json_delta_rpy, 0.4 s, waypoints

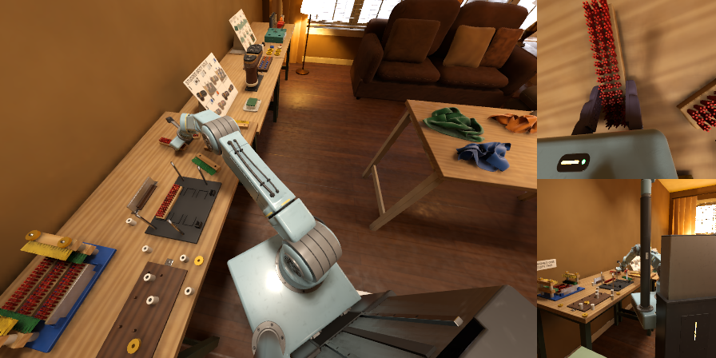R 833 225 825, 48 44 -76, 67 -74 0, 33. Camera 5 150 1465, 52 -28 -81, -47 -88 0

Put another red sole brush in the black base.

{"arm": {"position": {"x": -64.3, "y": 23.2, "z": 15.8}, "rotation": {"roll": -0.1, "pitch": -0.1, "yaw": 13.2}, "grip": 0.00}}
